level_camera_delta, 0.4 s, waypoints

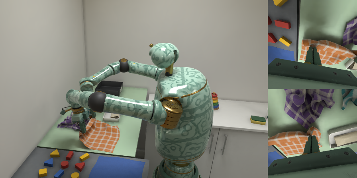R -229 770 1316, 19 98 -2, 15 -1 99, 2. L -259 767 1141, 19 98 -3, 15 0 99, 2. Base. Camera 857, 1 40 91, 100 -3 0

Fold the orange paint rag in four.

R487498503500500502498 L487498502501500502498 B500500500
